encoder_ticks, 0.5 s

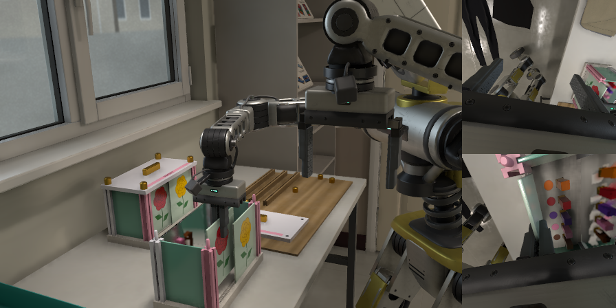R joints 89 22 -90 83 -91 89 10, 489 -71 172, 0 0 -100, 79 -62 0, 3. L joints 134 59 -101 99 -63 112 -92, 380 300 413, 0 0 -100, 71 -71 0, 110. Torso joints 397. Base. Camera 686 859 626, -23 -93 -28, -97 25 -4
3060,2297,1021,2998,1011,3062,2159,3,3570,2719,894,3175,1332,3326,1004,110,397,0,0,2048

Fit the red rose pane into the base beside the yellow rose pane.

3038,2297,1009,2995,993,3040,2158,0,3569,2720,894,3175,1332,3326,1004,110,397,0,0,2048
